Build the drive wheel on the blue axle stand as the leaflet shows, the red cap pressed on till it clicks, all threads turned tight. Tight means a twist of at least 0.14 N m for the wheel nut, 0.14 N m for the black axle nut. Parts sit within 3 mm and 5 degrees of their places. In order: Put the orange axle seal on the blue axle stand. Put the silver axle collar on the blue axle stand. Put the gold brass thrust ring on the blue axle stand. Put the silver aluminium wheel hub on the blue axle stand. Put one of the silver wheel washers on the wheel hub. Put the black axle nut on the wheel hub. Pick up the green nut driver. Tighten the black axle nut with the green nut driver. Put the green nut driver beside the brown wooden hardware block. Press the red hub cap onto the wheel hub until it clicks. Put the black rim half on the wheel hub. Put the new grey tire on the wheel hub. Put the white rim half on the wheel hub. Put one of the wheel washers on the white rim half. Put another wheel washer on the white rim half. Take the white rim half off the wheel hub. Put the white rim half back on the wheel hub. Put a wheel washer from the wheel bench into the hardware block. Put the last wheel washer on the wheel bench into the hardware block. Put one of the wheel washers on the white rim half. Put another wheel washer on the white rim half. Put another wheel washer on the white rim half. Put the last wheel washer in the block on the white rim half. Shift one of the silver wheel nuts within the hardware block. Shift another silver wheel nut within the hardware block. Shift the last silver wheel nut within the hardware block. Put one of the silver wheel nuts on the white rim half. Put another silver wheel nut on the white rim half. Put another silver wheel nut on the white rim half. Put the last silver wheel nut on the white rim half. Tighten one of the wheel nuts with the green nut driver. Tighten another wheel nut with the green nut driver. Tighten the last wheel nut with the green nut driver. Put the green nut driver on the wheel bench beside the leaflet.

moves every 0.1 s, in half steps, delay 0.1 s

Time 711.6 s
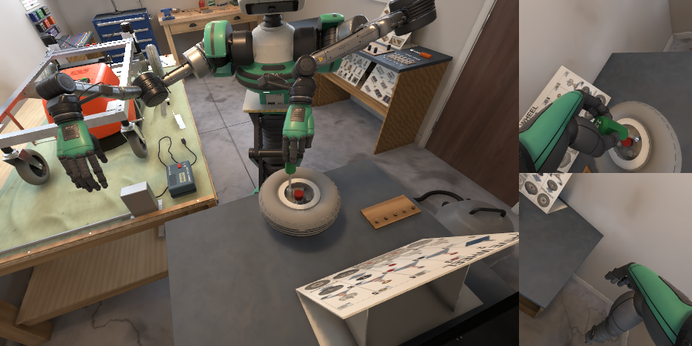C543 R388599366500600500539500408095t515492624i521602626m504602625r488603622l473600604e393586461 L514605380500600500521500598022t521472624i523435625m505436625r490457556l478458551e595536436

Lt495490497i500505499m500504498
Lt501500500i500500501m500501500
Lt500501500i500499500m500499500
Lt500501500i500498500m500498500
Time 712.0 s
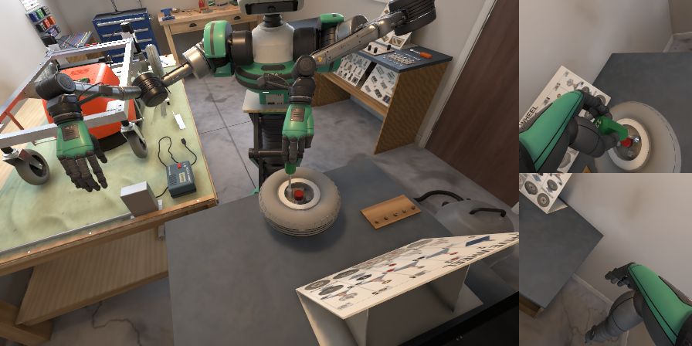C543 R387599366500600500539500408095t515492624i521602626m504602625r488603622l473600604e393586461 L513605380500600500521500598023t521473624i524434625m505435625r490457556l478458551e595536436

Lt499501500m500498500
Lt499502500i500497500m500497500
Lt497506500i500495500m500493500r500502504l500502503
Lt496505500i500495500m501494500r500501504l500501503
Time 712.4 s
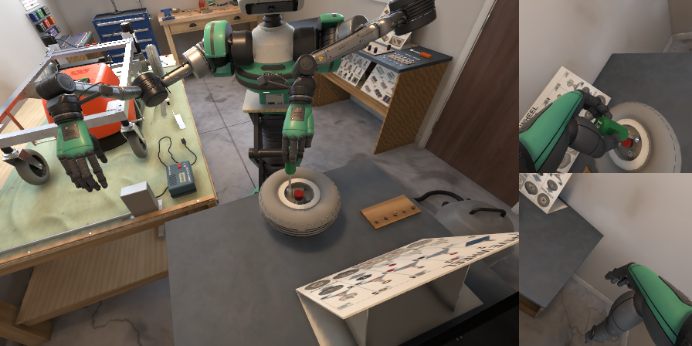C543 R387599367500600500539500408095t515492624i521602626m504602625r488603622l473600604e393586461 L513605380500600500521500598027t521475624i524432625m505433625r490457556l478458551e595535436

Lt496504500i500496500r500502507l501502506
Lt497501500l501500504
Lt498501500m500499500r500500503l500500503
Lr500500502l500500502
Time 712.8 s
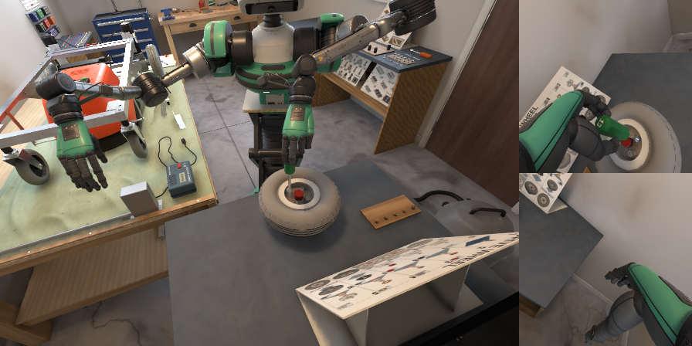C543 R387599367500600500539500408095t515492624i521602626m504602625r488603622l473600604e393586461 L513605380500600500521500598038t517480624i524427625m506427625r490459563l478460556e595536436

Lt499500500r500500502
hold
Lr500500502l501500501
hold
Ll500501501
Ll500501501
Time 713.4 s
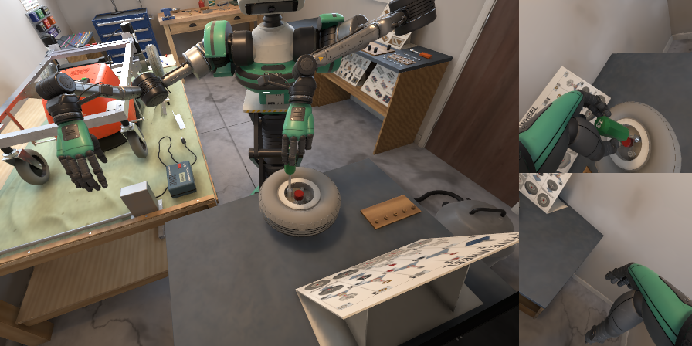C543 R387599367500600500539500408095t515492624i521602626m504602625r488603622l473600604e393586461 L513605380500600500521500598039t515480624i524426625m506426625r490459566l479461560e595536436

hold
L500500502
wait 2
L500500500
hold
L500500500500506500500
L500500500500534500500e520508510
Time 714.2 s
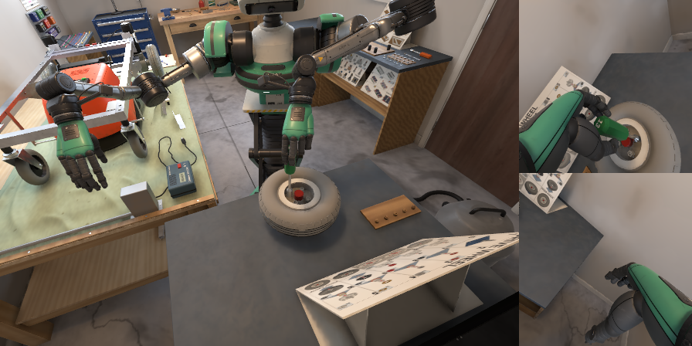C543 R387599367500600500539500408095t515492624i521602626m504602625r488603622l473600604e393586461 L513605380500600500521500598039t515480624i524426625m506426625r490459566l479461560e595536436

L500498500500558500500
L502498500500546500500
L502498500
hold
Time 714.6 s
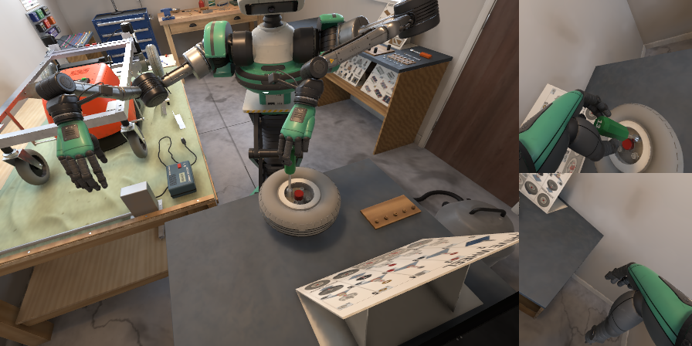C543 R387599367500600500539500408095t515492624i521602626m504602625r488603622l473600604e393586461 L513605380500600500548500588039t515480624i524426625m506426625r490459566l479461560e600538438

hold
Lt500497500i500503500m500503500
Lt500495500i500505500m500505500
Lt500495500i500505500
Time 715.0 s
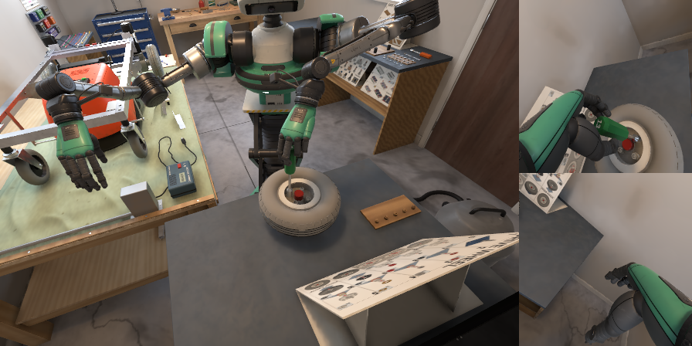C543 R387599367500600500539500408095t515492624i521602626m504602625r488603622l473600604e393586461 L513605380500600500549500587038t515480624i524427625m506427625r490459566l479461560e600539438

Lt500495500i500505500m500505500
Lt500496500i500505500m500505500
Lt500499500i500503500m500505500
Lt500501500i500500499m500502500
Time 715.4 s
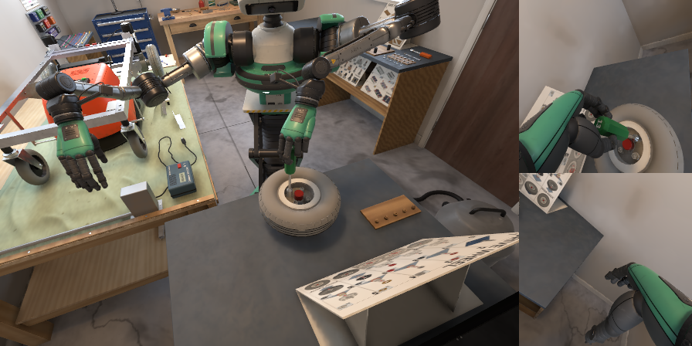C543 R387599367500600500539500408095t515492624i521602626m504602625r488603622l473600604e393586461 L513605380500600500549500587027t515475625i524433626m506433625r490459566l479461560e600539438

Lt500491498i499504499m500502499r500500499l500500499
Lt501481495i499508498m500505497r500500497l501500497
Lt501482495
L500500500500502500500i499509498m500507498r500500497l501499497
L500498500500506500500m500507498r500500497l501500497
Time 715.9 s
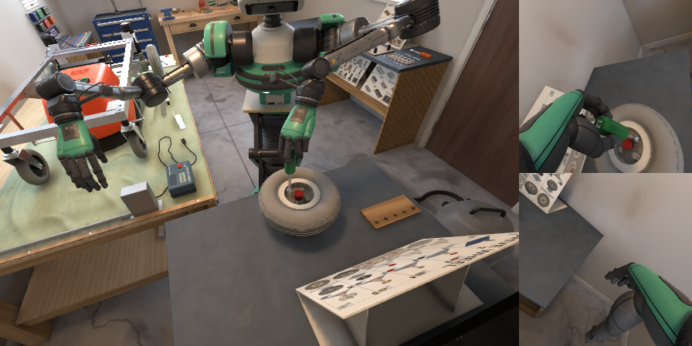C543 R387599367500600500539500408095t515492624i521602626m504602625r488603622l473600604e393586461 L513605380500600500549500587024t515473624i524433625m506434625r490460564l479461557e600539438

L500498500500516500500r500500497l500500498
L500500502500544500500i498510497m500508497r500500497l500500498
L500500502500570500500t501484495r500500497l500500498
L502498500500584500500t501482495i499511497l500499498e524572488
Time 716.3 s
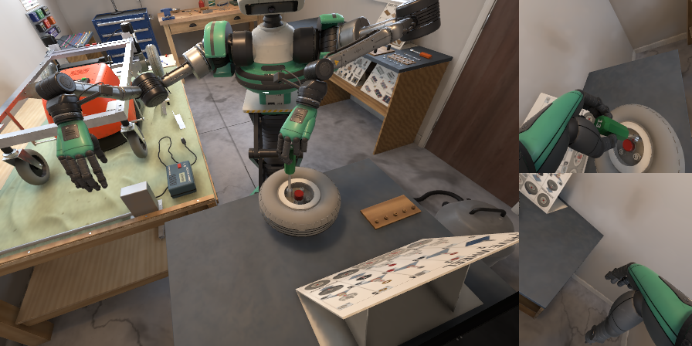C543 R387599367500600500539500408095t515492624i521602626m504602625r488603622l473600604e393586461 L513605380501600500561499579024t516473624i524433626m506435625r490460561l479461554e602541438

L502498498500590500500t501480494i499511497m500508497r500499497l500499498e514598476
L502500498500594500500t500478494i499512497m500509497
L502500500500600500500l500499499
L498500502498590502500r499499499
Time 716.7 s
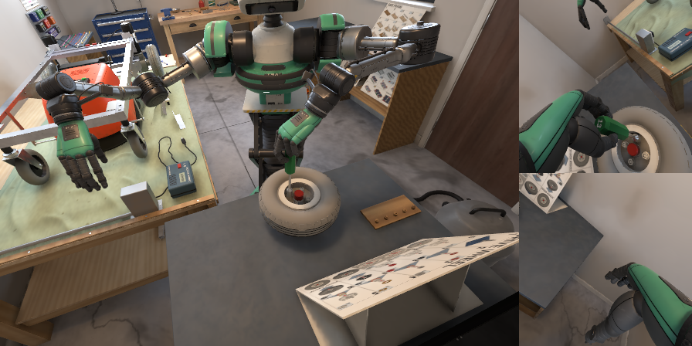C543 R387599366500600500539500408095t515492624i521602626m504602625r488603622l473600604e393586461 L513605380501600501596499529023t518472624i524434625m506435625r490459557l479460552e604557433

L498500502498554502500t496480493l500499499
hold
Lt493480493r500498499
hold
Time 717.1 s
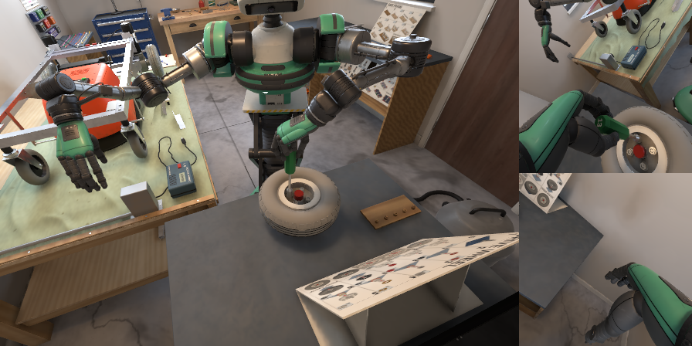C543 R387599366500600500539500408095t515492624i521602626m504602625r488603622l473600604e393586461 L513605380500600500599500488022t521472624i525434626m506435625r490458556l478459551e598562429

Lt495488497i499507498m500505498r500499500
L500500500500502500500t499498500i500501500m500501500r500501500
Lt500501500i500499500m500499500
Lt500501500i500498500m500499500r500501500
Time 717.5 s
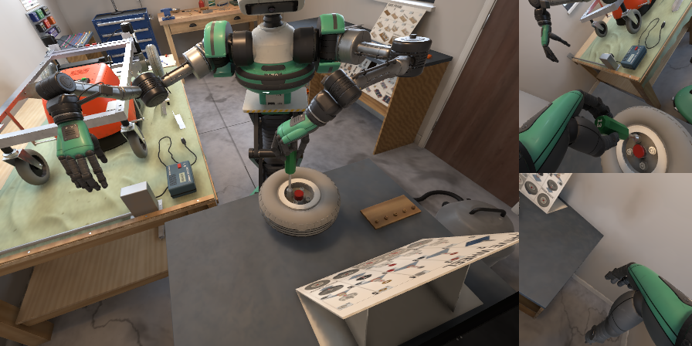C543 R387599367500600500539500408095t515492624i521602626m504602625r488603622l473600604e393586461 L513605380500600500599500488023t520473625i525434626m506435625r490457556l478458551e598562429

Lt500501500i500498500m500498500
Lt500502500i500497500m500497500
Lt498507500i500494500m500492500r500501502l500501502
Lt496506500i499495500m500494500r500501504l501502505
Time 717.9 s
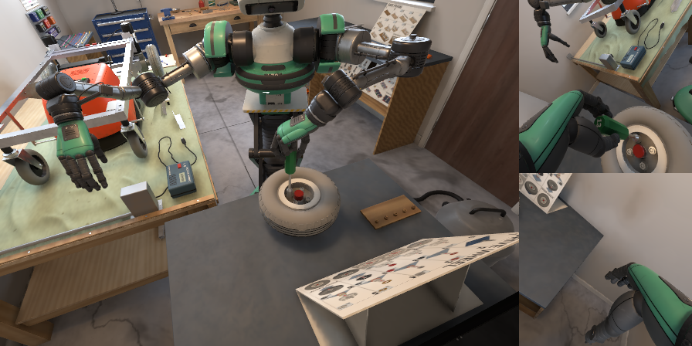C543 R387599367500600500539500408095t515492624i521602626m504602625r488603622l473600604e393586461 L513605380500600500599500487028t521474625i525431626m506432625r490458556l478458551e598562429

Lt496504500l500501504
Lt497501500m501499500r500501506
Ll500500502
Lt499500500r500500504
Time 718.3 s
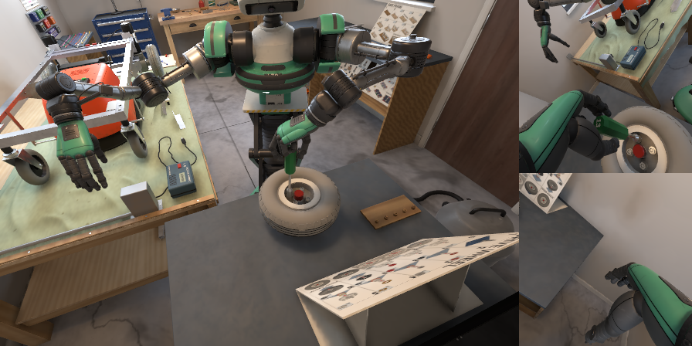C543 R387599367500600500539500408095t515492624i521602626m504602625r488603622l473600604e393586461 L513605380500600500599500487039t517480625i524426626m506426626r490459561l478460555e598562429

Lr500500502
Lt499500500r500500502l500500502
hold
hold
L500498500500464500500l501500501
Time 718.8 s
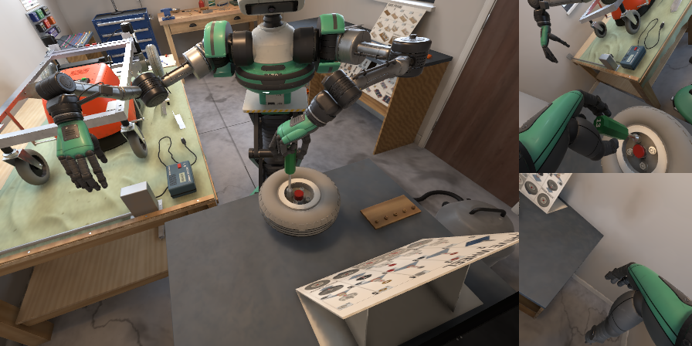C543 R387599367500600500539500408095t515492624i521602626m504602625r488603622l473600604e393586461 L513605380500600500599500487039t515480625i524426626m507426626r490460566l478460558e598562429

L500498500500434500500
L500496502500448500500e528478524
L500498504500480502500l500501501
L500500502500496500500
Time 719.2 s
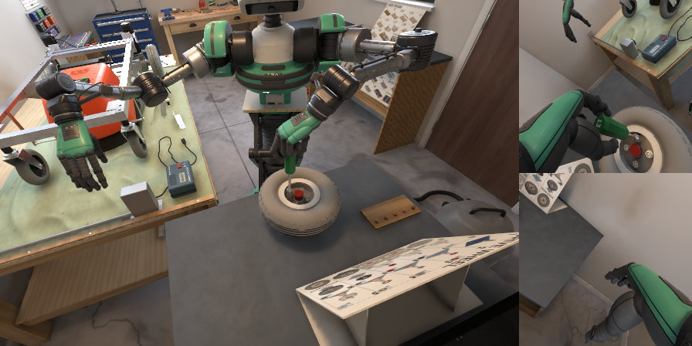C543 R387599367500600500539500408095t515492624i521602626m504602625r488603622l473600604e393586461 L513605380500600500598500519039t515480625i524426626m507426626r490460566l479460559e603559432

hold
hold
Lt500496500i500504500m500503500
Lt500494500i500506500m500506500
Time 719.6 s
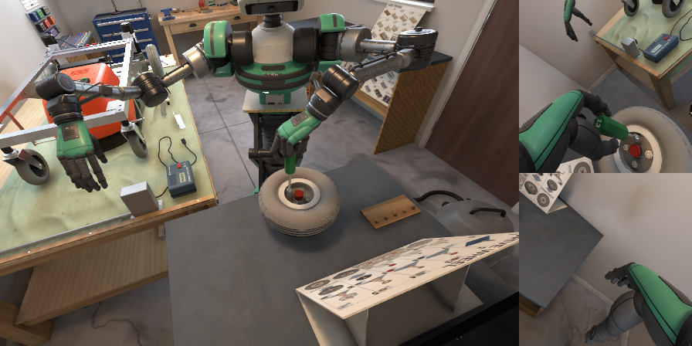C543 R387599366500600500539500408095t515492624i521602626m504602625r488603622l473600604e393586461 L513605380500600500598500520039t515480625i524426626m507426626r490460566l478461560e603559433

Lt500494500i500507500
Lt500495500i500507500m500506500
Lt500495500i500507500m500506500
Lt500500499i500501500m500506500
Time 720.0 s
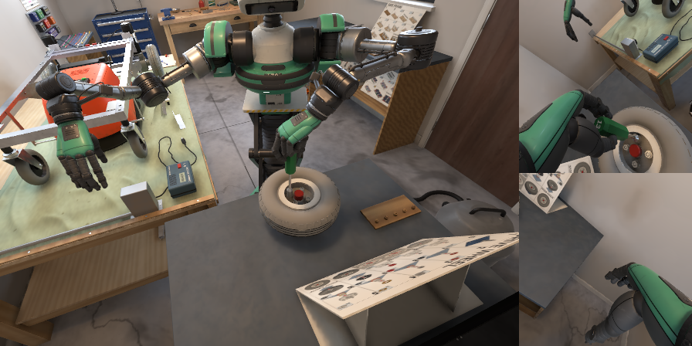C543 R387599367500600500539500408095t515492624i521602626m504602625r488603622l473600604e393586461 L513605380500600500598500519027t515475625i524434626m507433626r490460566l478461560e603559433

Lt500493498i499504499m500502499
Lt501484495i499507497m499504497r500500497l501499498
Lt502478494i499510497m499507496
Lt502482495i499508497m500506497r500500497l501500497
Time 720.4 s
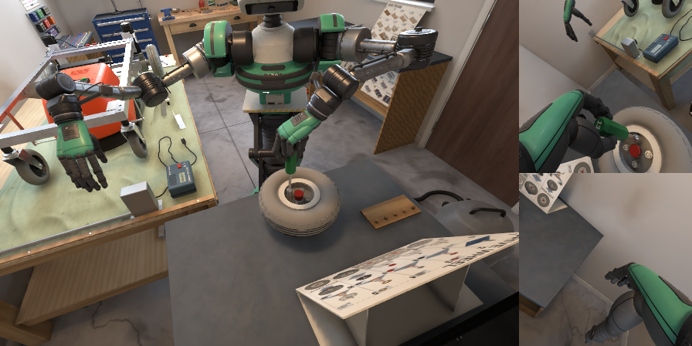C543 R387599367500600500539500408095t515492624i521602626m504602625r488603622l473600604e393586461 L513605380500600500598500519024t515474624i524435626m506434625r490460565l479461558e603559433

L500498500i498509498m500507498r500500497l500500498
L500498500500506500500r500500497l500500498
L500498500500518500500i498510497r500500497l500500498
L500500500500554500500m500508497r500500497l501499498
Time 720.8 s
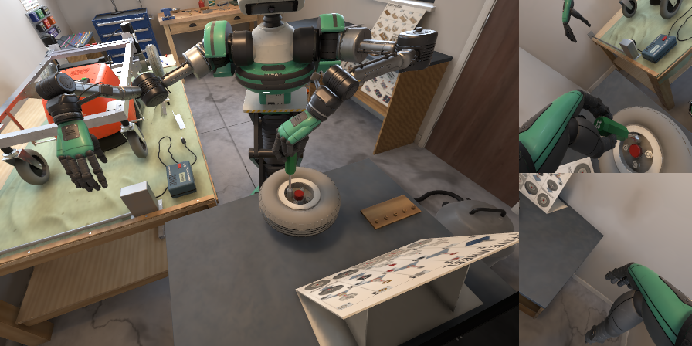C543 R387599367500600500539500408095t515492624i521602626m504602625r488603622l473600604e393586461 L513605380500600500599500516024t515473624i524435626m506434625r490460561l479460556e603559432

L500500500500590498500t501482495l501499498
L500500500500610500500t499481495i499510497r500499497l500499498e417518449
L498500500500608500500t497479494i499511497m500508497l500500498
L498500502500570500500t494480494l500499498
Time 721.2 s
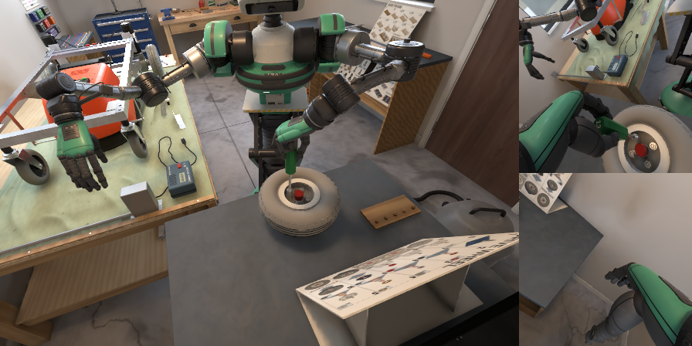C543 R387599366500600500539500408095t515492624i521602626m504602625r488603622l473600604e393586461 L513605380500600500590500456021t521472624i524435625m506436625r490459558l479459553e593563426

L500500504500530500500t491480494r499499499
L502500502i498513496l500499499
Lt489481493r500498499
Lt492486496i499510498m500506498
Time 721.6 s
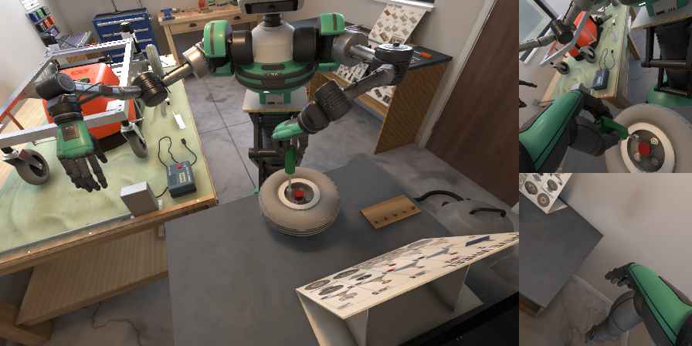C543 R387599367500600500539500408095t515492624i521602626m504602625r488603622l473600604e393586461 L513605380500600500578500437021t522471624i524435626m506436625r490459556l478458551e585564423

L500500500t497495499i500503499m500502499r500501500
Lt501500500i500499500m500499500
Lt500501500i500499500
Lt499502500i500498500m500498500
